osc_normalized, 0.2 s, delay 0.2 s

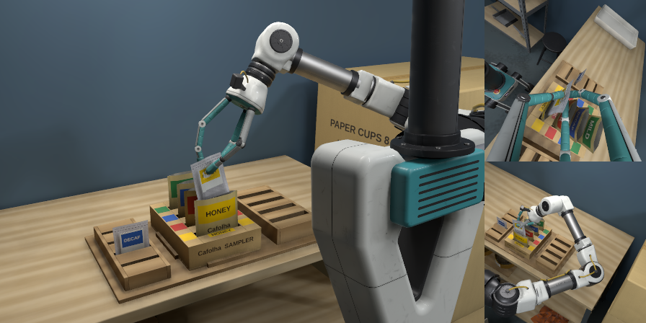R 489 39 206, -2 59 -81, 100 6 1, 5, tips 0 -9 199, 7 4 199, -8 5 199. Camera -317 448 538, 81 -49 -33, -52 -85 0

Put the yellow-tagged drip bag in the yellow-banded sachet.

[-0.012, -0.045, -0.055, 0.094, -0.012, 0.006, 0.96, 0.000, 0.000, 0.000, 0.000, 0.000, 0.000, 0.000, 0.000, 0.000]
